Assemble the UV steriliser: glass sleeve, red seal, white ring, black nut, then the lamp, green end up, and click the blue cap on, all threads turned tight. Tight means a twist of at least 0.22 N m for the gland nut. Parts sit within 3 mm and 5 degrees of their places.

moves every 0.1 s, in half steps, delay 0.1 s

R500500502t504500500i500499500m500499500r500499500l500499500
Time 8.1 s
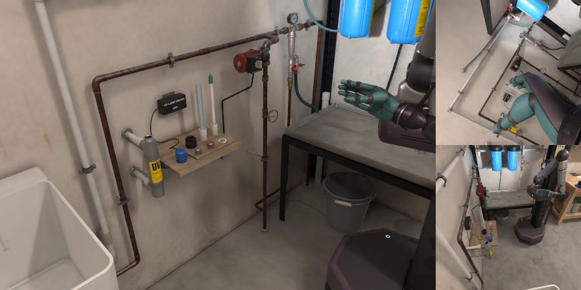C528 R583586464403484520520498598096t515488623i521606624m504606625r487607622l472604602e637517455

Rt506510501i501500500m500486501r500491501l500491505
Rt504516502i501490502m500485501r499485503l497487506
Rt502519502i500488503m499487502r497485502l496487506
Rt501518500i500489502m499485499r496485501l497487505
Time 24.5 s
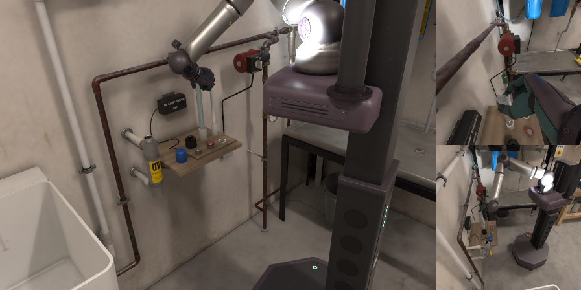C528 R477609565473575561590498543005t521528626i522560626m506536572r491533567l481533562e532518539

Rt499518495i499494497
hold
R502498500
R502492500
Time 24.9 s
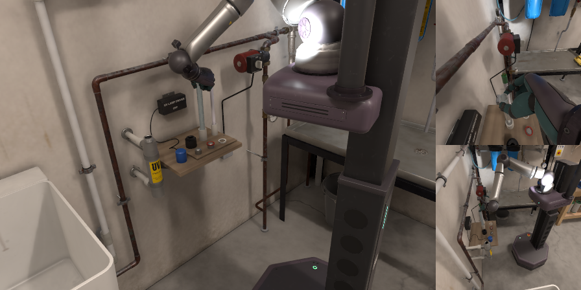C528 R477609564473575560590499543003t520533625i521565626m506536572r491533567l481533562e532518539

R502482500
R502468500e510486500
R502456500
R502440500
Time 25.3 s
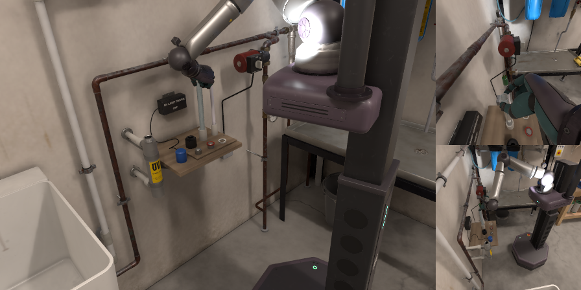C528 R477606564473575560590499543002t519533624i521565626m506536572r491533567l481533562e533517539

R499430496
R496422491502496500500
R489422482500494500500
R481424472500490500500
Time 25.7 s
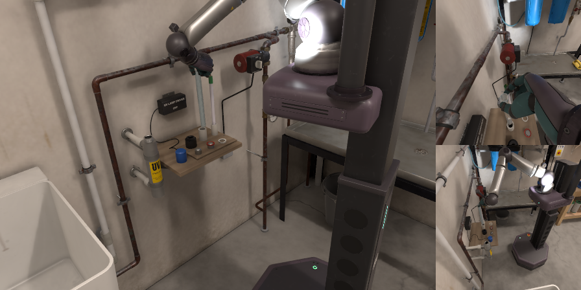C528 R476594564472575560590498544002t519533624i521565626m506536572r491533567l481533562e536509537

R470430462500486500500e504462483
R461440450500480502500
R452448440500478502500
R446454433500474502500
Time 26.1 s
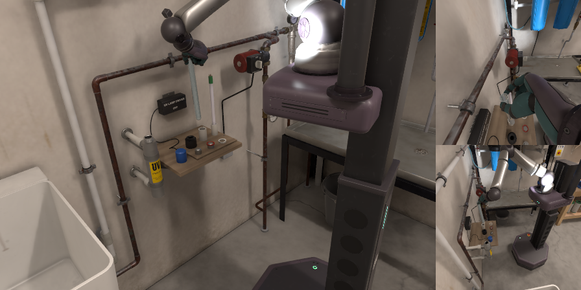C528 R470582557466575557585499552002t518533624i521565626m506536572r491533567l481533562e537502534

R443460428500472500500
R442466426500472500500e472486480
R440470424498472500500e470492481
R438474425499470502500e468496481
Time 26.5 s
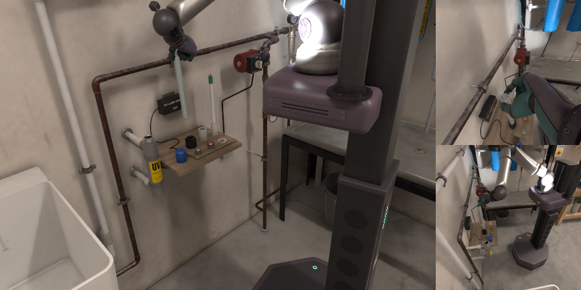C528 R459575544457575550575499566002t518533624i521565626m506536572r491533567l481533562e533497530

R437478423499470502500e466496480
R439484422500470502500e462498479
R439488422500470500500e460502479
R440490426500472500500
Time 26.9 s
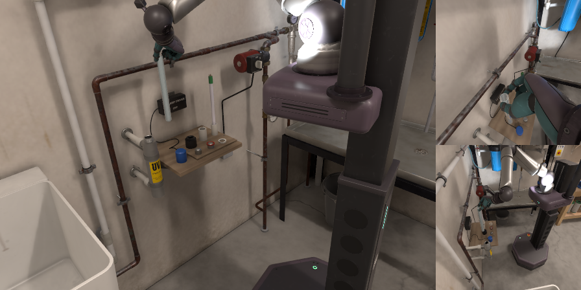C528 R447572530448575541562500578002t518533624i521565626m506536572r491533567l481533562e527496526

R444492432498474500500
R452494442499478502500
R464496453499480502500
R477496467
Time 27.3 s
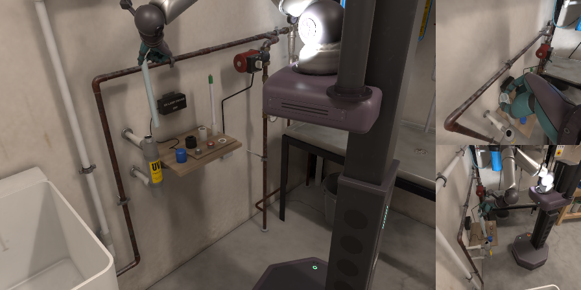C528 R437571518442575532549501587002t518533624i521565626m506536572r491533567l481533562e520497522

R487498481500492500500
R493498489500496500500
R499498496500496500500
hold
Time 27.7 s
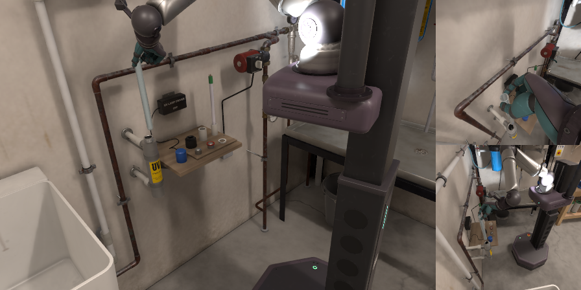C528 R434571514441575529545501589002t518533624i521565626m506536572r491533567l481533562e518497521

hold
hold
R502498500
hold
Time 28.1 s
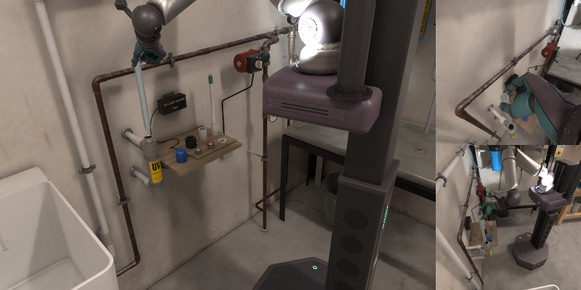C528 R434570514441575529544501590002t518533624i521565626m506536572r491533567l481533562e518497521

hold
R500498500
R500498500498500500500
R498498500
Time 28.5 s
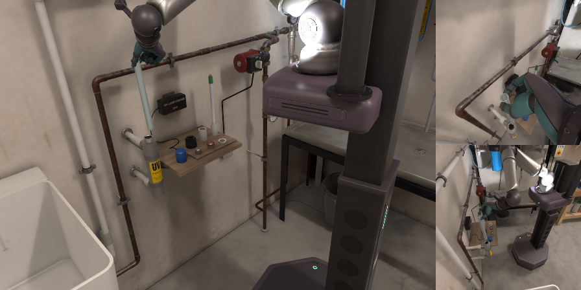C528 R433570514441575529544501590002t518533624i521565626m506536572r491533567l481533562e518497521

R500498500
R500498498499500502500
R500498498
hold
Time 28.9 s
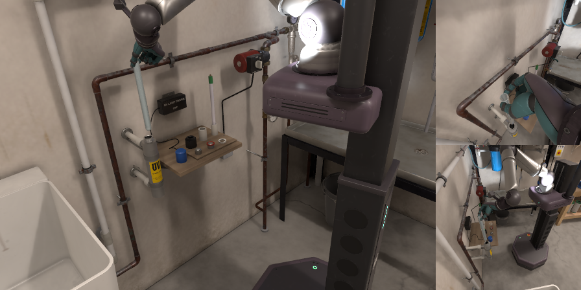C528 R433570513440575528544502590002t518533624i521565626m506536572r491533567l481533562e518497521

hold
hold
hold
hold
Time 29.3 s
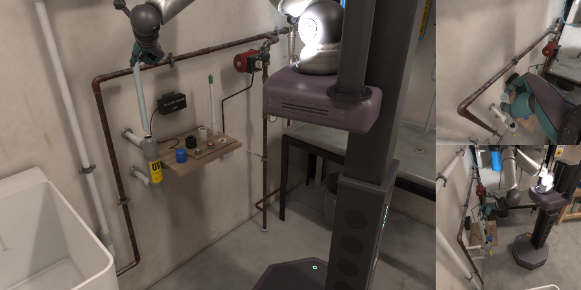C528 R432570513440575528544502590002t518533624i521565626m506536572r491533567l481533562e517497521

R501502498
R503506495
R502512493
R502516493
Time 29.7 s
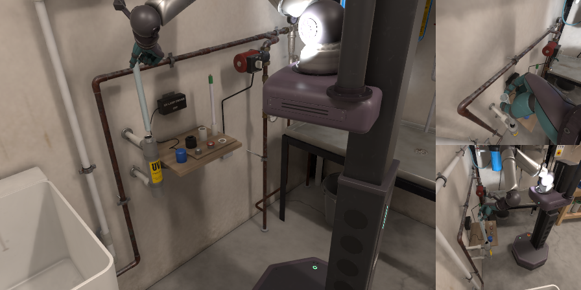C528 R432571513440575528544502590002t518533624i521565626m506536572r491533567l481533562e517498521

R502520493
R502524493
R503524495e487522505
R501524498
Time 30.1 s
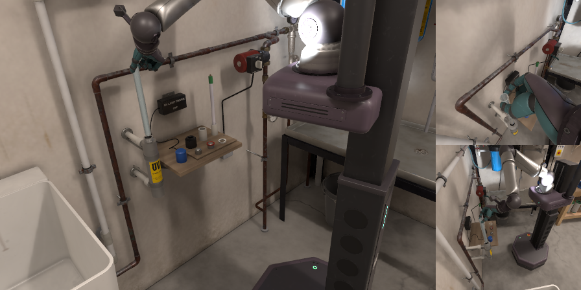C528 R432575512440575528544502590002t518533624i521565626m506536572r491533567l481533562e515500520

R502520500
R502516500
R504510499
R504506499
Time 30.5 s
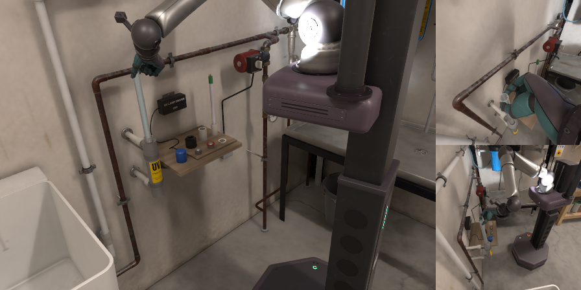C528 R432579511440575528544502590002t518533624i521565626m506536572r491533567l481533562e513503521

hold
hold
hold
R504520501
R504544501
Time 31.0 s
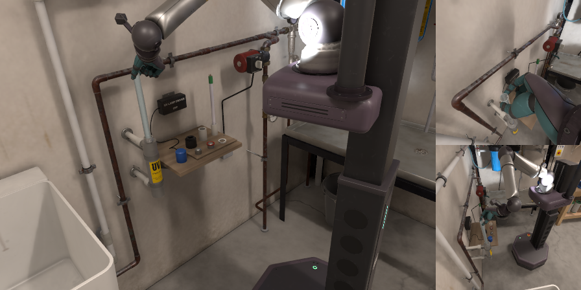C528 R432580511440575528544502590002t518533624i521565626m506536572r491533567l481533562e513503521

R504574499
R502590500
R504600499
R504604499e468570502
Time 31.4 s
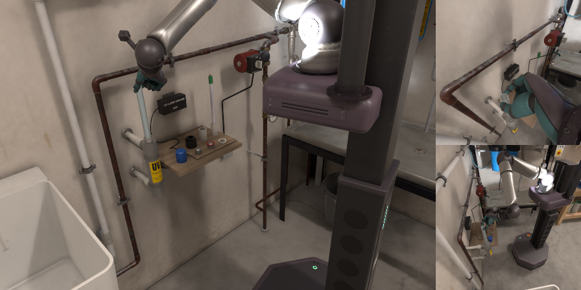C528 R432593511440575528544502590002t518533624i521565626m506536572r491533567l481533562e509509521

R506604499e469574501
R506604499e471578499
R504604501
R504602499
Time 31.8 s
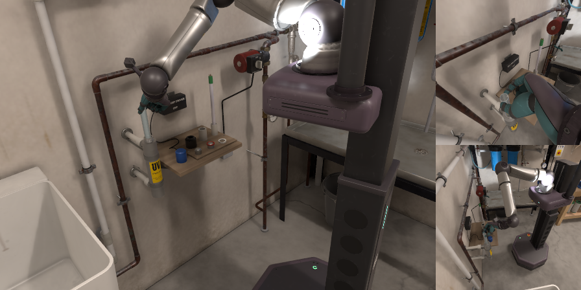C528 R432612511440575528544502590002t518533624i521565626m506536572r491533567l481533562e503522521

R504588499
R504570499
R504550499
R504536499
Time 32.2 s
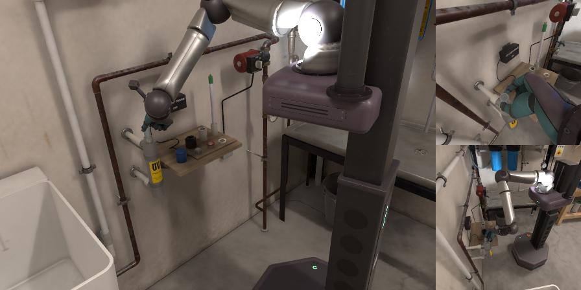C528 R433627511440575528544502590002t518534624i521566626m506536572r491533567l481533562e499533520

R502526501
R502520501
R502512501
hold
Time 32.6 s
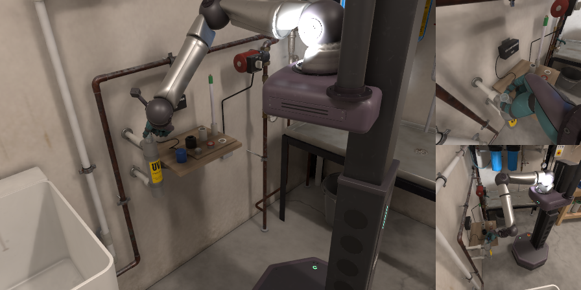C528 R433632511440575528544502590002t518534624i521566626m506536572r491533567l481533562e498537519

hold
R504498499
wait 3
Rt508482500i500509500
Rt513479499i499508500
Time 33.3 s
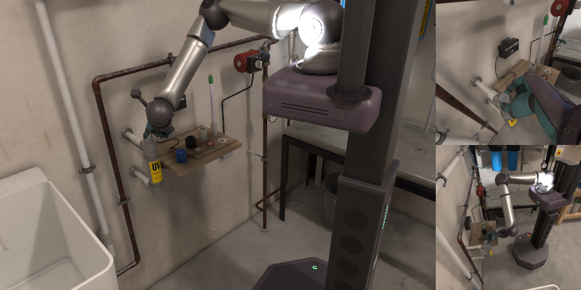C528 R433633511440575528544502590002t518534624i521566626m506536572r491533567l481533562e498538519

Rt513477499
Rt501487499i500509499
Rt494498500i500505499
Rt492503501
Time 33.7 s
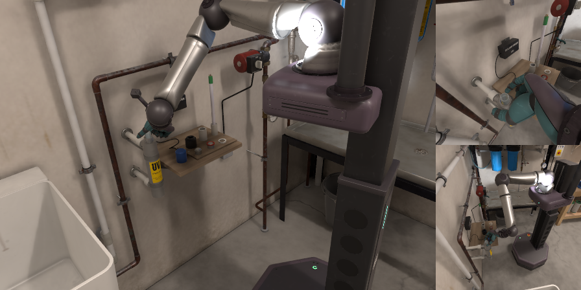C528 R433633511440575528544502590029t531511624i521575626m506536572r491533567l481533562e498538519

Rt495504501
Rt497503501
hold
hold
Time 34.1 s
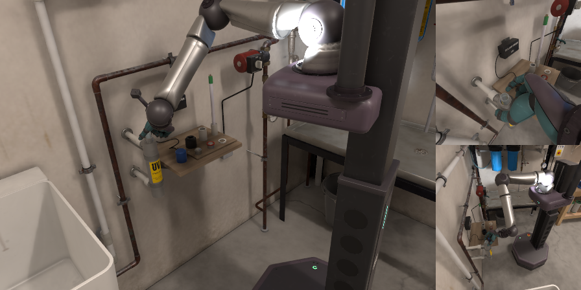C528 R433633511440575528544502590027t522515625i521578625m506536572r491533567l481533562e498538519

R513484495
R527470491
R545458489
R559460498
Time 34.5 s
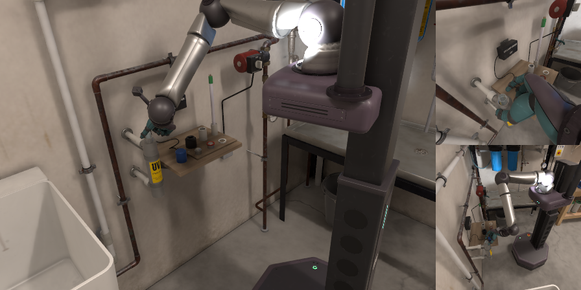C528 R435630510440575528544502590027t522515625i521578625m506536572r491533567l481533562e498536519

R574488516500502498500e535482532
R586518540e543502541
R592544555e549512548
R594550561500500498500e548518542
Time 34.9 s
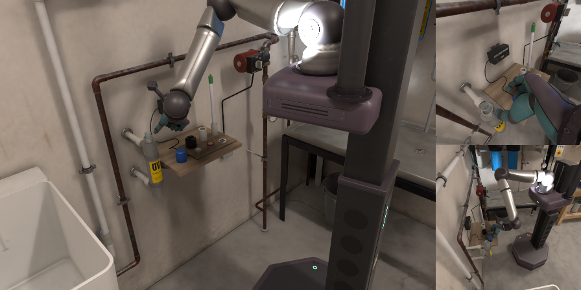C528 R448629514441575528545502589027t522515625i521578625m506536572r491533567l481533562e504532524

R594554561
R594554561499502496500
R594554561
R594554561
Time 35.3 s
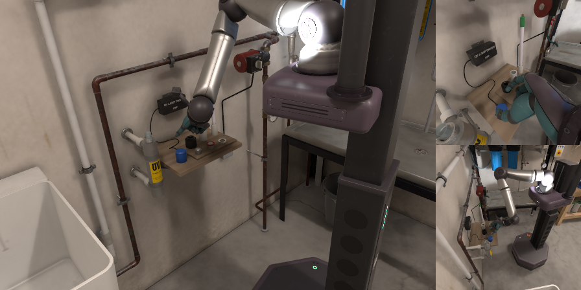C528 R464639525442576528545502589027t522515625i521578625m506536572r491533567l481533562e513535532

R594554561501502498500
R594552561e553524532
R589550558
R581544552500502498500
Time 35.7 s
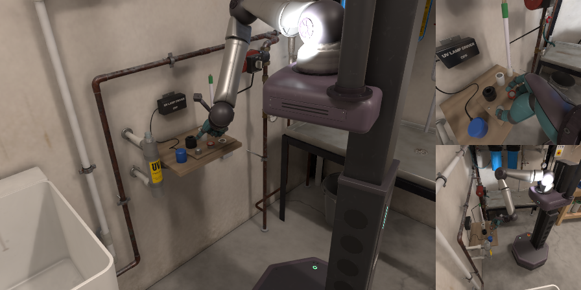C528 R481649536443577529546501589027t522515625i521578625m506536572r491533567l481533562e521538538

R562534540
R544524526
R524514515500500498500
R512506507
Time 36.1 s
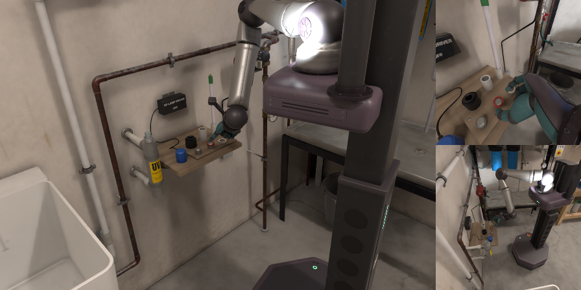C528 R491655543444577529547501589027t522515625i521578625m506536572r491533567l481533562e528541541

hold
hold
hold
R491514504502500500500
R480528509
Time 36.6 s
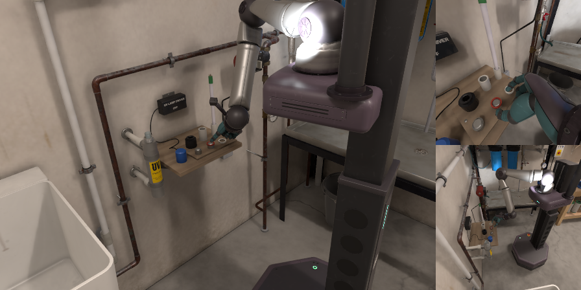C528 R492655543444578529546500589027t522515625i521578625m506536572r491533567l481533562e529541541

R474538513
R474536513
R480528509
R487520505
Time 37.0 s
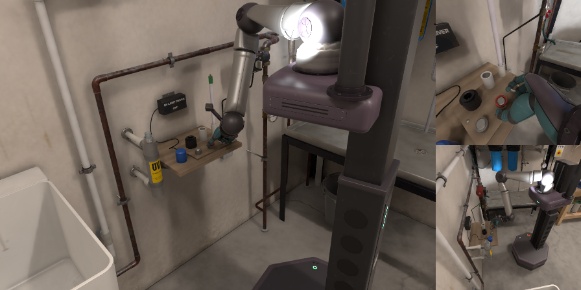C528 R487662546444578529546500589027t522515625i521578625m506536572r491533567l481533562e527546540

R493510504
hold
R500502500
hold
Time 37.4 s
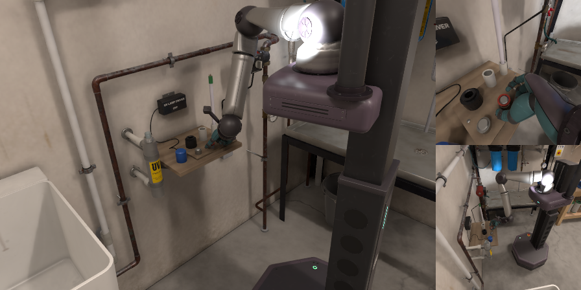C528 R486664547444578529546500589027t522515625i521578625m506536572r491533567l481533562e526548540

hold
hold
Rt500509500i500496500
Rt499510500i501497501
Rt499510500
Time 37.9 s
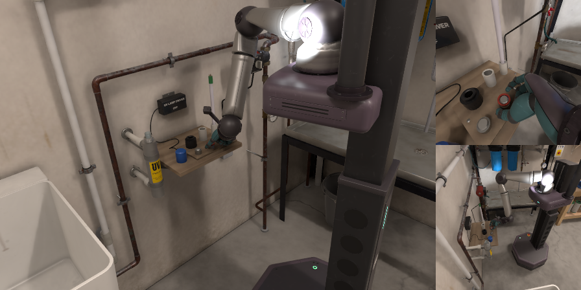C528 R486664547444578529546500589022t522519625i521576625m506536572r491533567l481533562e526549539

Rt500507500i501497501
Ri500496500
Rt500505499i500495500
Ri499495499
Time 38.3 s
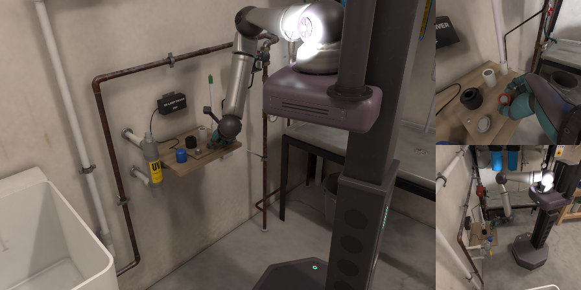C528 R486664546444578529546500589013t521526625i522572626m506536572r491533567l481533562e526549539

Ri500495499
Rt502505499i499494499
hold
Rt502507499
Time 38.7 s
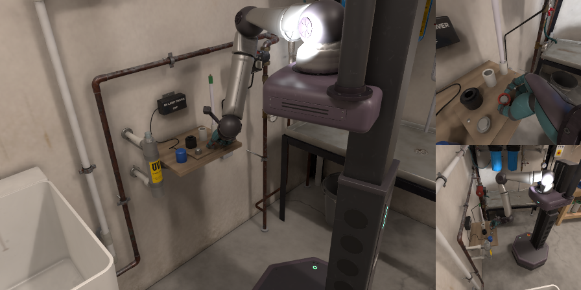C528 R486664546444578529546500589012t522526625i521570626m506536572r491533567l481533562e526549539

hold
Rt502508499
R502496500
R502490500
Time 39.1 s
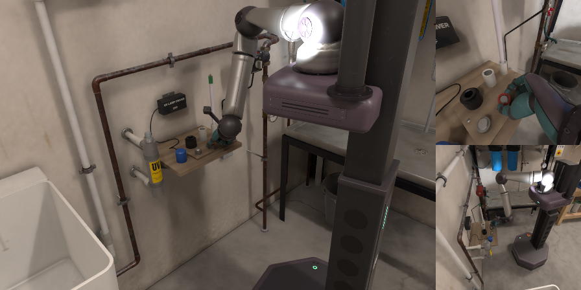C528 R486664546444578529546500589011t523527625i521570626m506536572r491533567l481533562e526549539

R500480500
R500472500
R499468496
R489460488
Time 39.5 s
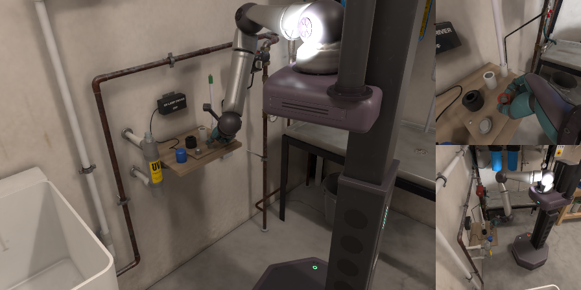C528 R486661547444578529546500589011t524527625i521570626m506536572r491533567l481533562e526546540

R475452473e491472496
R450444455502500500500
R430442435
R415442424502498500500
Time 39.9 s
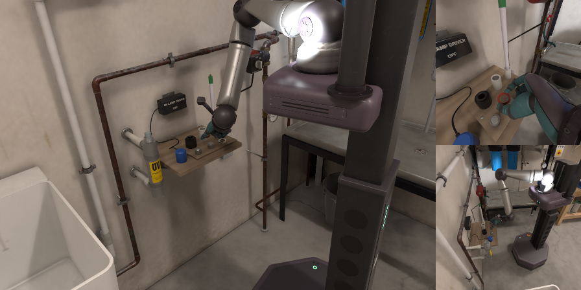C528 R480652541445578530546499589011t524527625i521570626m506536572r491533567l481533562e524541539

R412442419
R412442419
R412440421502498500500e442484457
R412440421e446488456
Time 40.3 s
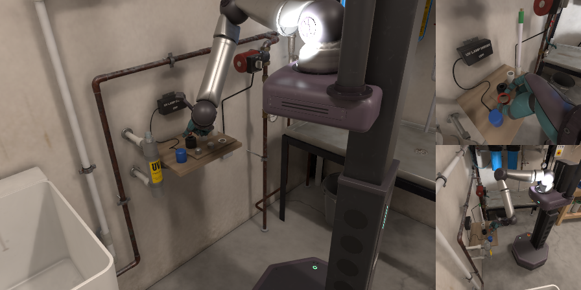C528 R464642527445578530546498589011t524527625i521570626m506536572r491533567l481533562e514537533

R412440421
R415442424
R422448429500498500500
R439458445
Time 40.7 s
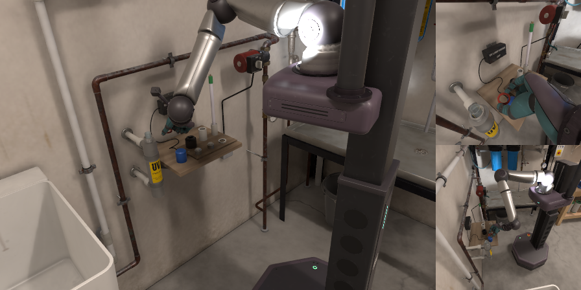C528 R448632514445578530545498589011t524527625i521570626m506536572r491533567l481533562e504534525

R457470461
R478482479
hold
R500496498
